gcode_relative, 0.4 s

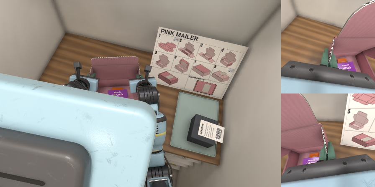R 582 -176 149, 77 16 -62, 20 -98 1, 2. L 570 41 153, 77 -10 -63, -14 -99 -1, 2. Base. Camera 117 -156 915, 44 -4 -90, 5 -100 6

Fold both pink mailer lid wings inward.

T1 G91 G1 X-14.2 Y3.1 Z-10.7 A3.2 B-10.1 C-8.2 S0.5
T2 G91 G1 X-7.8 Y-9.1 Z-4.2 A-1.5 B-5.6 C14.9 S0.0
